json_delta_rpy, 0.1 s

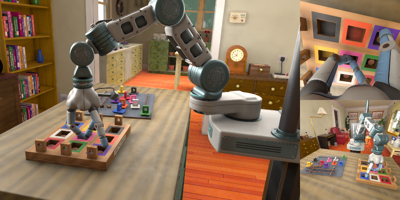R 581 279 42, 0 0 -100, 54 84 0, 0, tips 0 -7 157, 110 0 149, 0 11 157, -109 0 149. Base. Camera 230 978 396, 19 -94 -29, -98 -21 4

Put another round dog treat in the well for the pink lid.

{"arm": {"thumb": {"thumb_x": 0.0, "thumb_y": -3.0, "thumb_z": 0.9}, "index": {"index_x": 6.0, "index_y": 0.0, "index_z": -4.0}, "middle": {"middle_x": 0.0, "middle_y": 3.0, "middle_z": 1.0}, "ring": {"ring_x": -6.0, "ring_y": 0.0, "ring_z": -5.0}}}
